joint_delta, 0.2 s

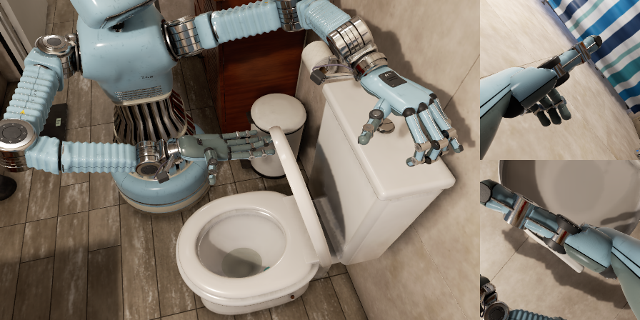R joints 111 42 -92 107 -91 -29 -5, 533 254 445, 0 52 85, 4 85 -52, 108, tips 123 35 39, 29 204 87, -2 206 106, -20 206 87, -43 176 76. L joints 144 101 -102 77 74 -36 30, 773 503 577, 44 11 -89, -87 -20 -46, 0, tips 112 -93 55, 25 -106 128, 6 -111 127, -12 -116 123, -30 -152 106. Torso joints 86. Camera 1095 115 1083, -59 14 -80, 23 97 1

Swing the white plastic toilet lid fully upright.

R510424520425498510521500t500499500i500501499m510499500r500500500 L499499500499502501498500t500500500i500500500m500500500r500500500l502498498
